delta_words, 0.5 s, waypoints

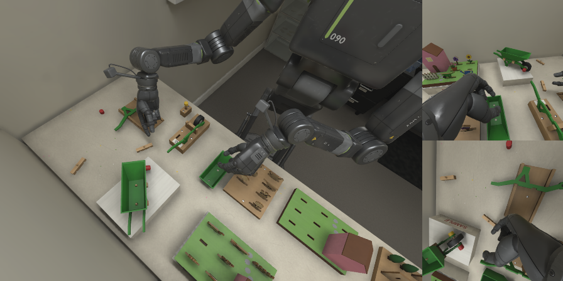R -132 581 342, 33 39 -86, -37 89 26, 28, tips 15 17 124, 15 76 126, 7 43 74, -10 40 66, -21 39 59. L 113 541 235, -49 83 26, 47 0 88, 13, tips 15 -27 124, 16 -67 126, 6 -43 75, -10 -40 66, -21 -39 60. Base. Camera 1457, 12 87 48, 99 -13 0

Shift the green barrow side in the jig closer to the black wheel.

R left 68 down 6 away 28 tipaway 19 ccw 1 tipleft 27t500501500i500500500m500500500r500500500l500500499 L right 0t500500500i500500500m500500500r500500500 B500500500
